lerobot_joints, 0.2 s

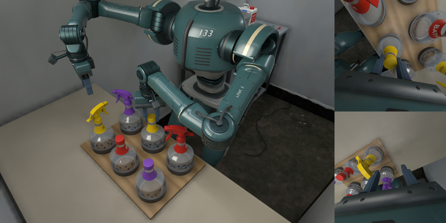R joints 108 55 -104 108 -80 88 66, 436 -251 251, 0 0 -100, -25 -97 0, 59. L joints 71 14 -81 114 -105 101 147, 320 -13 159, 0 -1 -100, 76 -65 0, 32. Torso joints 435. Base. Camera 730 486 748, -53 -54 -65, -70 71 -1
{"right_j1.pos": 108.2, "right_j2.pos": 55.3, "right_j3.pos": -103.8, "right_j4.pos": 108.2, "right_j5.pos": -79.9, "right_j6.pos": 88.1, "right_j7.pos": 66.2, "right_grip.pos": 54, "left_j1.pos": 70.9, "left_j2.pos": 13.8, "left_j3.pos": -80.9, "left_j4.pos": 114.3, "left_j5.pos": -105.3, "left_j6.pos": 100.9, "left_j7.pos": 146.7, "left_grip.pos": 29, "t1.pos": 435.2, "forward.pos": 0.0, "left.pos": 0.0, "turn_left.pos": 0.0}

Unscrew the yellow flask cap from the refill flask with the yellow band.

{"right_j1.pos": 108.2, "right_j2.pos": 55.3, "right_j3.pos": -103.8, "right_j4.pos": 108.1, "right_j5.pos": -79.9, "right_j6.pos": 88.1, "right_j7.pos": 66.1, "right_grip.pos": 54, "left_j1.pos": 69.0, "left_j2.pos": 13.7, "left_j3.pos": -79.8, "left_j4.pos": 114.0, "left_j5.pos": -106.5, "left_j6.pos": 102.3, "left_j7.pos": 163.9, "left_grip.pos": 0, "t1.pos": 434.9, "forward.pos": -0.1, "left.pos": 0.1, "turn_left.pos": 0.0}
